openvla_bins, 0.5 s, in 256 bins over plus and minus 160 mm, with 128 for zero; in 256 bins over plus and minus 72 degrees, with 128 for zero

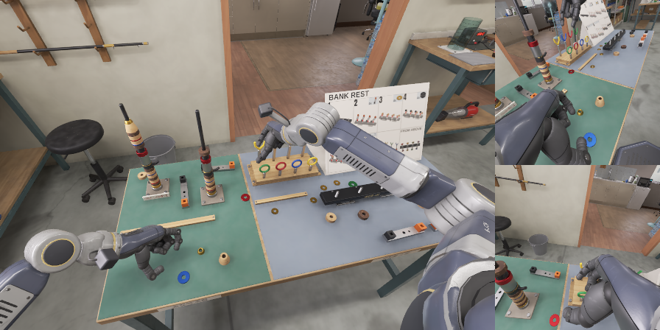R 35 -43 664, -47 61 64, 4 -71 70, 36, tips 15 12 125, 15 81 126, 6 44 72, -10 41 61, -22 39 57. L -186 233 552, 43 77 48, -44 64 -63, 27, tips 16 -17 107, 16 -75 108, 6 -44 74, -10 -40 66, -21 -39 60. Base. Head -12 45. Camera 646, 0 -70 -71

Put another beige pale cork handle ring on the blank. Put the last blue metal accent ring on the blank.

219 150 138 128 150 150 97 128 128 128 128 128 128 128 128 129 128 128 131 129 127 130 143 165 151 128 135 136 63 128 126 128 128 127 127 128 128 129 128 128 129 128 127 128 128 128 128 128 128
